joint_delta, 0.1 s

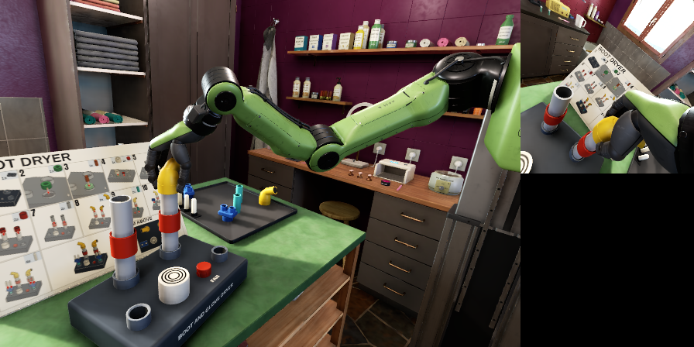R joints 45 37 72 -95 45, 586 -535 224, 0 -1 -100, 40 -92 1, 36, tips 16 21 124, 22 73 125, 4 71 125, -12 66 122. Torso joints 767. Base. Camera 867 -32 431, -71 -64 -30, -68 73 7

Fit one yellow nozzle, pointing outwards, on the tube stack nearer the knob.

R501499498498499485t503531490i499479494m500489497r500500500 B500500500
